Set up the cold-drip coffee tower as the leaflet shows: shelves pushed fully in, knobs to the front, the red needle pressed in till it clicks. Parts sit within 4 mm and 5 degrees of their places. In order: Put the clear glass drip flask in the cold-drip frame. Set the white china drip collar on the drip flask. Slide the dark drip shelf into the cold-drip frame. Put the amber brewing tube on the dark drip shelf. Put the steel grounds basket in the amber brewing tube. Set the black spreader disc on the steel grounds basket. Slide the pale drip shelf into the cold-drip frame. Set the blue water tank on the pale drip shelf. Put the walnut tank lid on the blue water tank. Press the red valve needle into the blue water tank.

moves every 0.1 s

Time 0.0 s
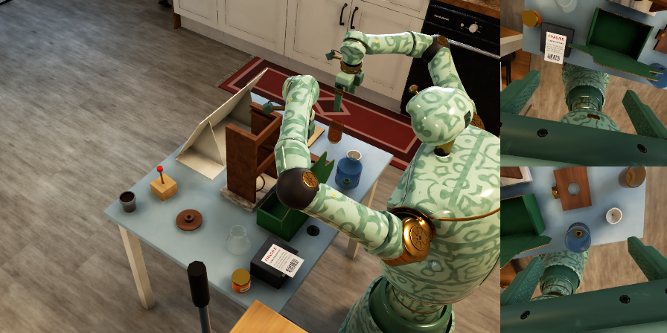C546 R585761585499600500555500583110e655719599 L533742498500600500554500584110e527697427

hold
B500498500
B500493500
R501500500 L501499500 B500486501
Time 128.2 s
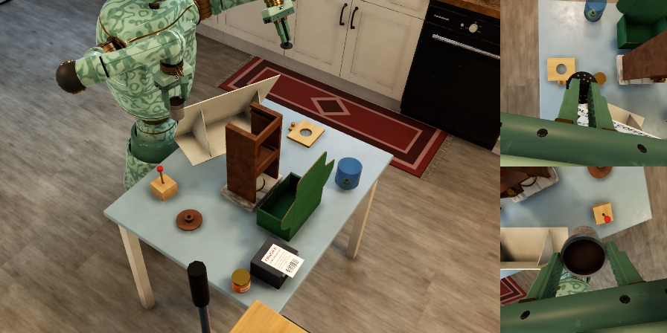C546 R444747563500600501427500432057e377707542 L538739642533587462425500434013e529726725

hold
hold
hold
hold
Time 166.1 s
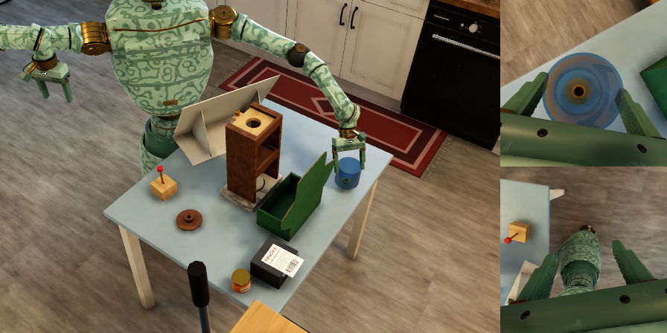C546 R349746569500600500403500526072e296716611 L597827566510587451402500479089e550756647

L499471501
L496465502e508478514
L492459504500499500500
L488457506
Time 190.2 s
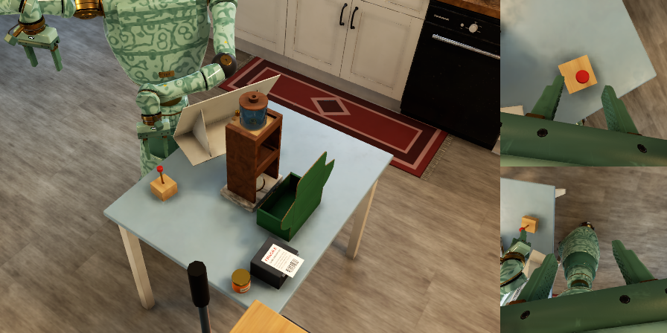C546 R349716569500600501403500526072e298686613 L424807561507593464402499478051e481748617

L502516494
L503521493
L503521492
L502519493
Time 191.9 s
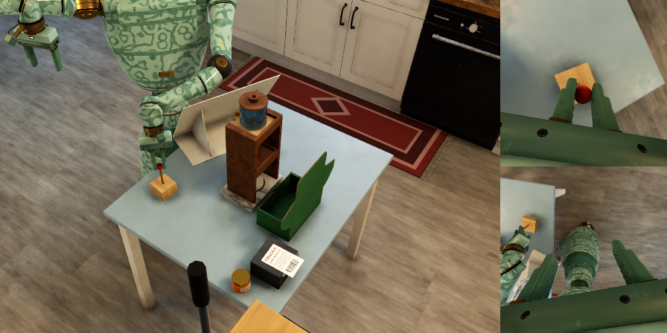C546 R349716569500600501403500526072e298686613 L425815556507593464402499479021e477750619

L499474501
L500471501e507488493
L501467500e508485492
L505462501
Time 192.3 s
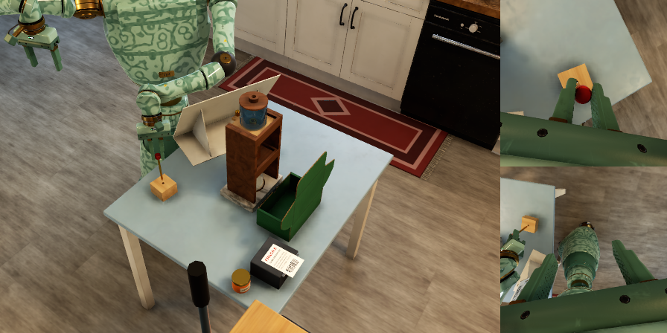C546 R349716569500600501403500526072e298686613 L425802556507593463402499479021e481746616

L509457501
L514452501500499500500
L519450502
L521450502501498499500
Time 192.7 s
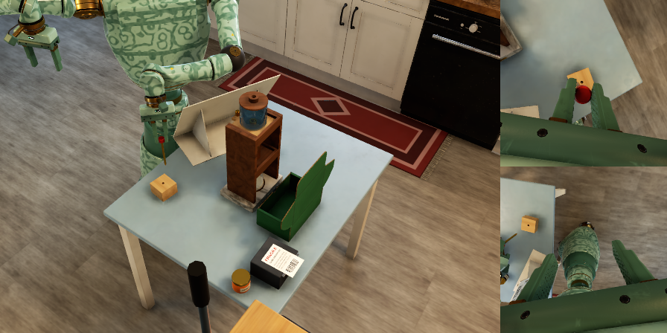C546 R349716569500600501403500526072e298686613 L431782557507593463403499478021e488738613

L522449502501498499500
L522449502501498500500
L522449502500498500500
L522449502500498500500
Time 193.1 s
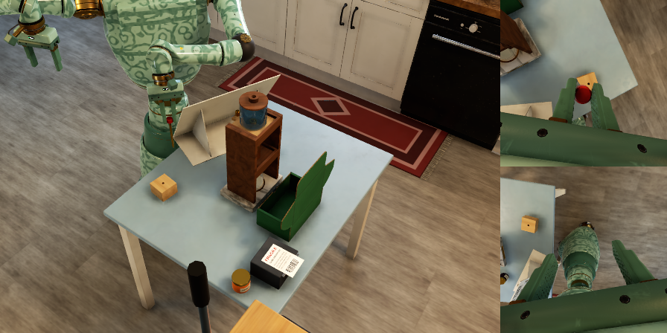C546 R349716569500600501403500526072e298686613 L440761558508593463403499475021e497726611

L522449502
L523449502501498500500
L523449502
L522448502501498500500
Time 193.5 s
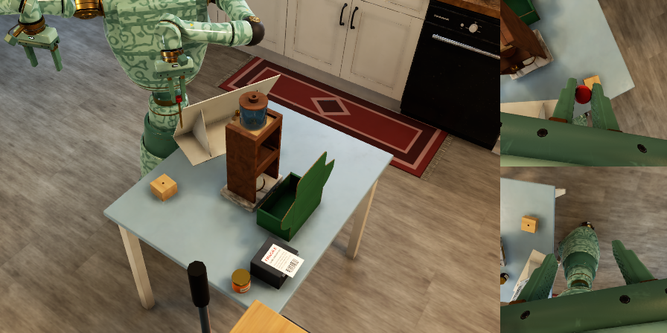C546 R349716569500600501403500526072e298686613 L450739558509593464404499473021e504711611

L522448502500498500500e512463506
L522449502500498500500e510467507
L523450502500498500500
L526451503500498500500
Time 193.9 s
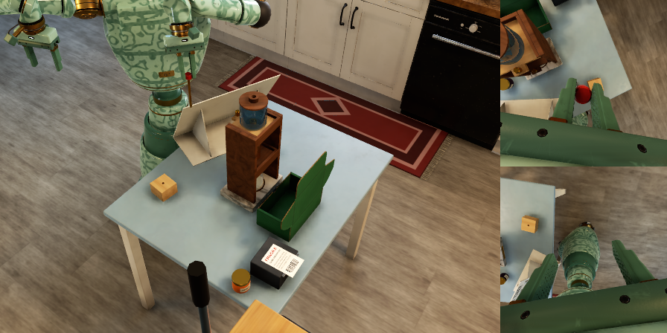C546 R349716569500600501403500526072e298686613 L459718559510593464405498470021e509696614

L531454503500497500500
L537460503500497500500
L543468503500497500500e519485516
L549478504500496500500e523494517
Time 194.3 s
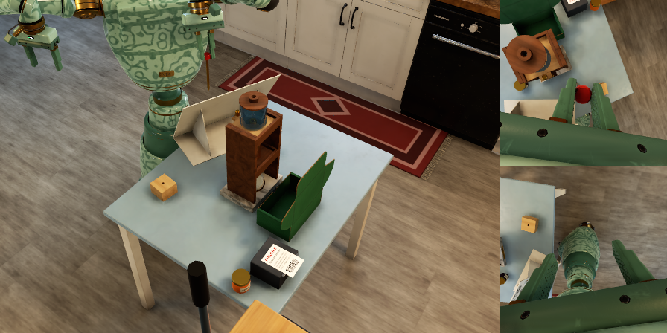C546 R349716569500600501403500526072e298686613 L476703560511593464406498466021e516685621

L553487504500496501500e525500517
L555493504500496501500e526504518
L554498504500495500500e525509518
L550506504500495500500e523514516
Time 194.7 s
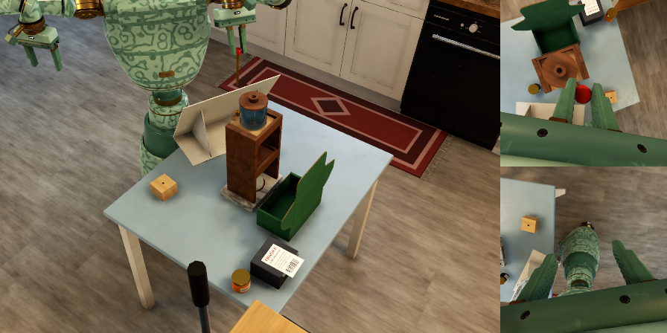C546 R349716569500600501403500526072e298686613 L498701561512593465408497460021e527687628

L542512503500497500500
L527516502500498500500
L511517501
L501512501
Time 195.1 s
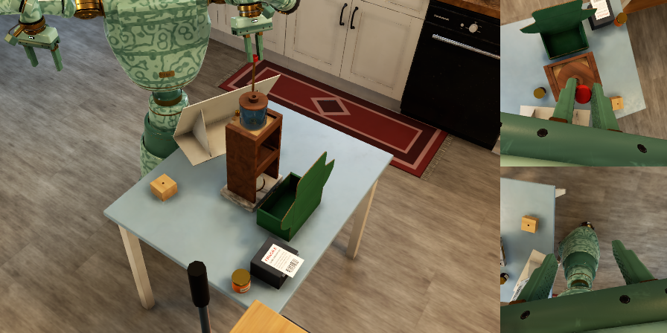C546 R349716569500600501403500526072e298686613 L508707562512593466409496458021e533693632

hold
hold
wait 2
L500501500500500499500
L500503499501500498500
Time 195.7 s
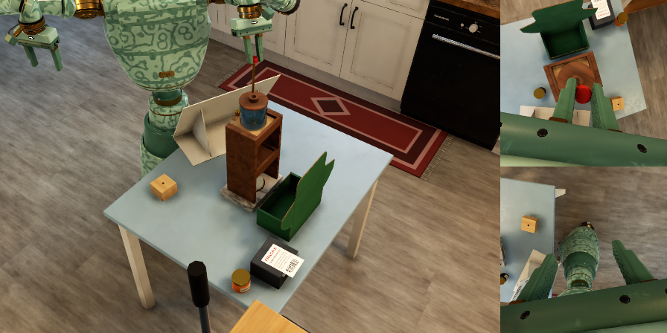C546 R349716569500600501403500526072e298686613 L508708562513593466409497458021e534694633

L500505499
L500505499501499499500
L500505500
L500504500
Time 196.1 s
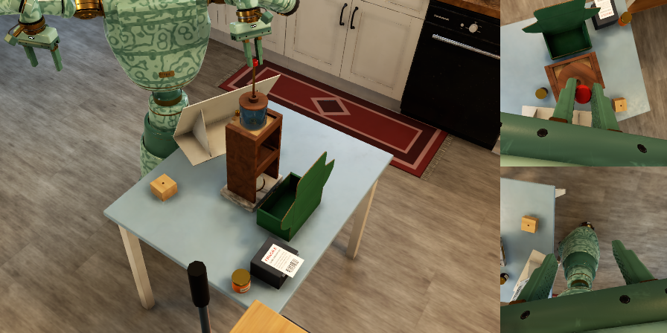C546 R349716569500600501403500526072e298686613 L508710561515593467410499457021e533695632

L500504501
L500505501
L500505501
L500504500
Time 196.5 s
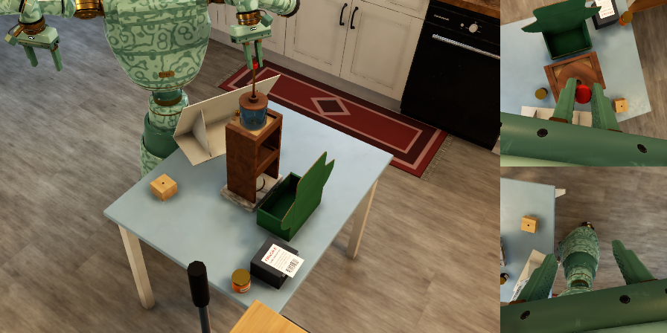C546 R349716569500600501403500526072e298686613 L508713561515593467410499457021e534696632

L500502500
hold
hold
L500507501
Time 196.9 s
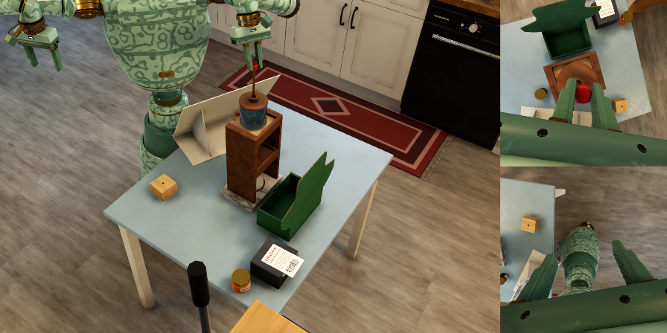C546 R349716569500600501403500526072e298686613 L508713561515593467410499457021e534697632

L500516501
L500524501e503521500
L501527501
L501529500499500499500
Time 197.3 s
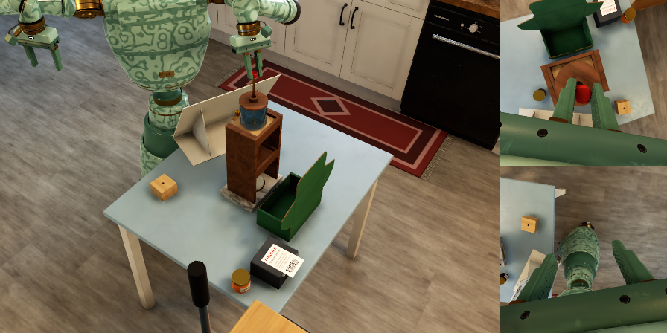C546 R349716569500600501403500526072e298686613 L508722561515593467410499457021e535704632

L500528501
L500526501
L500523501
L500518500
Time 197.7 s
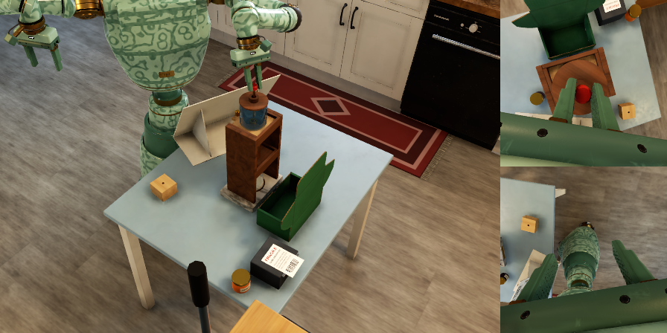C546 R349716569500600501403500526072e298686613 L508734561516593466410500457021e537712634

L500513500
L500510501
L500509501
L500505501
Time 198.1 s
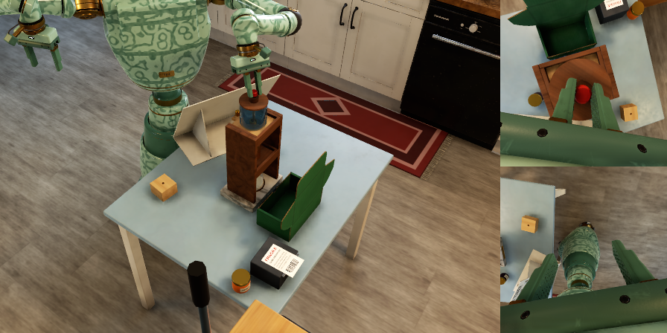C546 R349716569500600501403500526072e298686613 L508739561516593466410500457021e537715635

hold
hold
L500502500
L500504500
L500505501
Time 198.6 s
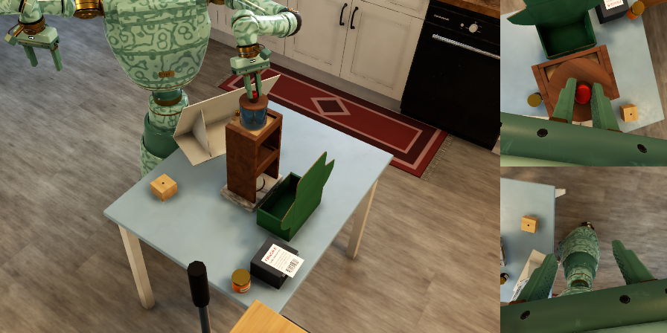C546 R349716569500600501403500526072e298686613 L508739561516593466410500457021e537716635

L500507500
L501509500
L501511500
hold
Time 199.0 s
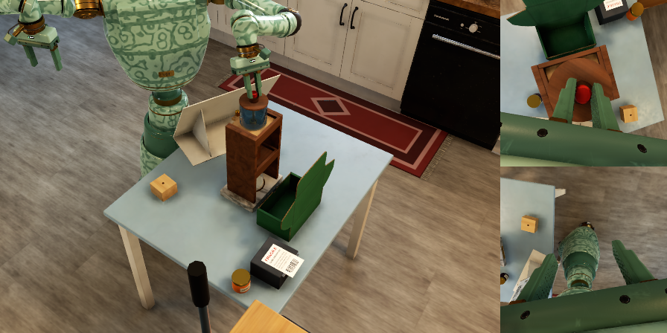C546 R349716569500600501403500526072e298686613 L508740561516592465410500457021e537716635

hold
hold
L501507501
L501504501
L501500501
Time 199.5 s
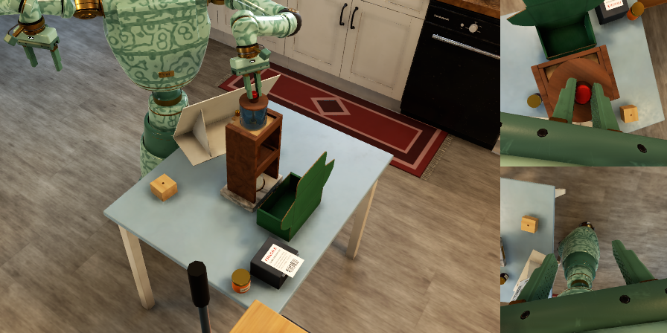C546 R349716569500600501403500526072e298686613 L508740561516593466410500457021e537716635

L501497501
hold
hold
L499497501
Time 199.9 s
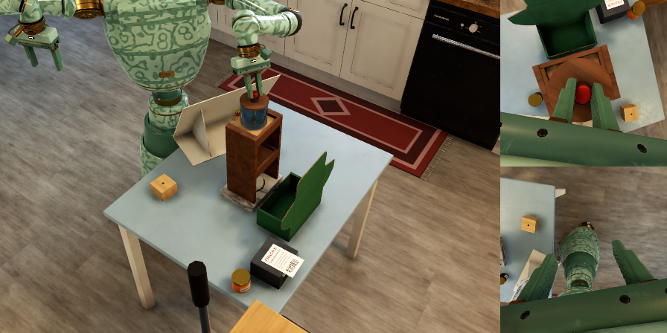C546 R349716569500600501403500526072e298686613 L509739561516593466410500457021e537715635

hold
hold
hold
L499500500e499506500
L499501500e499506500
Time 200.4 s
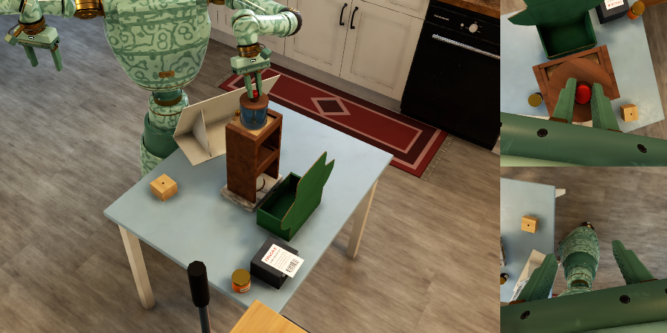C546 R349716569500600501403500526072e298686613 L508739561516593466409500457021e537716635

hold
L500499501500500500515
hold
L500500501
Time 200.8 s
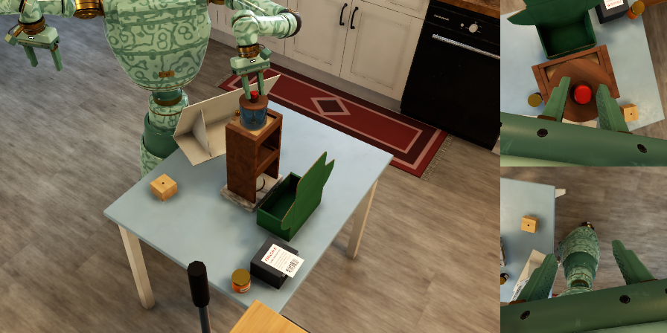C546 R349716569500600501403500526072e298686613 L508739561516593466409500458036e537716635

hold
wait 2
L500494501
L500487501
L500479500
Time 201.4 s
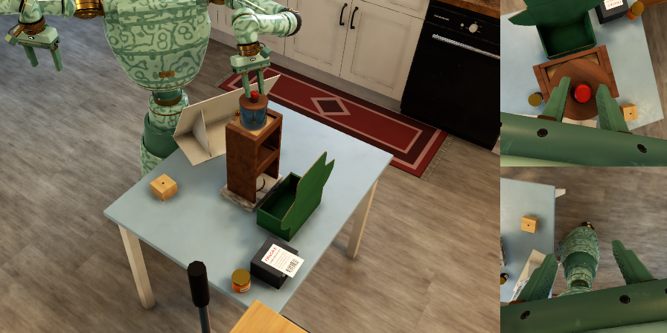C546 R349716569500600501403500526072e298686613 L508737561515593466410500457036e537715634

L500474500
L499468501
L500463501
L500461501
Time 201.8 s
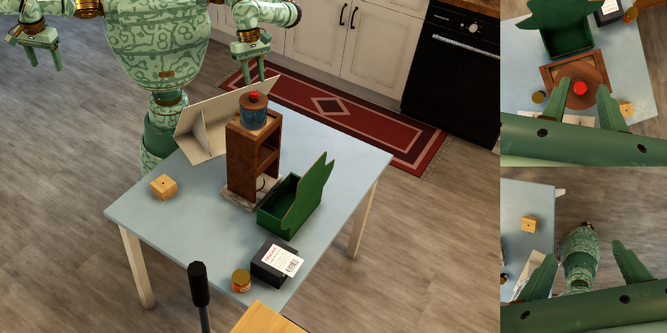C546 R349716569500600501403500526072e298686613 L508724561515593466410500457036e536705633

L500464501500500500540
L500472501500500499540
L500481500500500500540e496489498
L500490500500500500536e496497496
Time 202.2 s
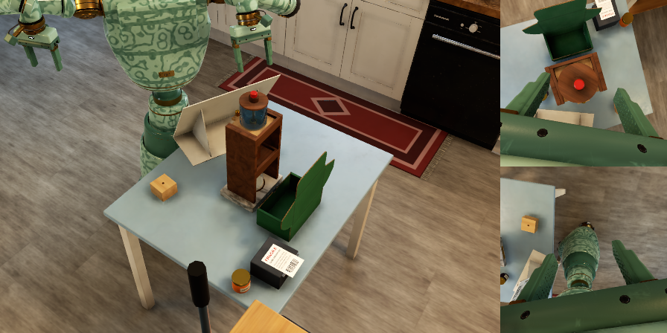C546 R349716569500600501403500526072e298686613 L508712561516593466409500457084e534696632

Le499500499
hold
hold
hold
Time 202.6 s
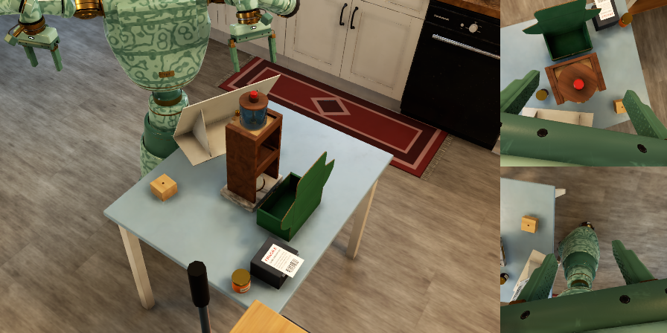C546 R349716569500600501403500526072e298686613 L508712561516593466410500457110e534696632

hold
hold
hold
hold
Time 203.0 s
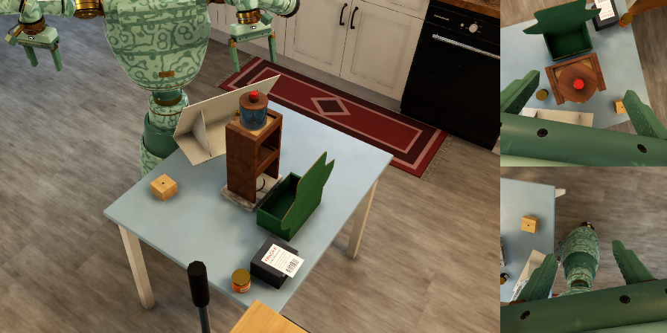C546 R349716569500600501403500526072e298686613 L508711561516593466410500457110e534696632

hold
hold
hold
hold
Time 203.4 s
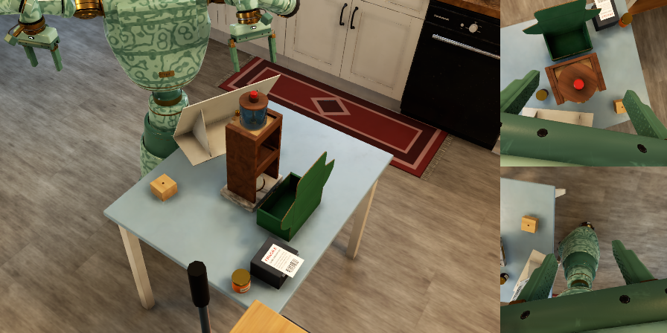C546 R349716569500600501403500526072e298686613 L508712561516593466410500457110e534696632

done
